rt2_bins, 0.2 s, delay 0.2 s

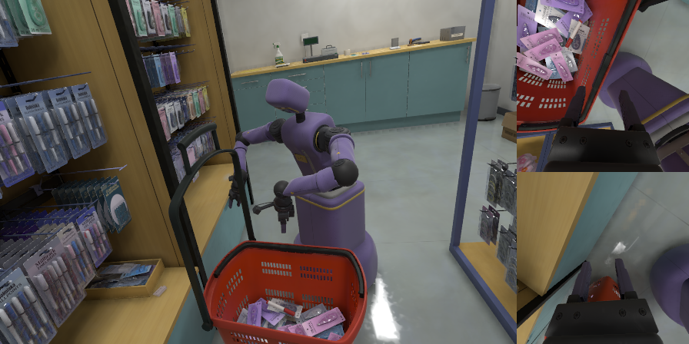R 354 -310 461, 19 -32 -93, -97 8 -22, 36. L 374 94 533, -9 -26 -96, -62 -74 26, 50. Camera 943 846 1169, -51 -77 -39, -79 60 -15

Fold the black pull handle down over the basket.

0 128 128 128 128 128 128 122 142 125 163 110 132 146 67
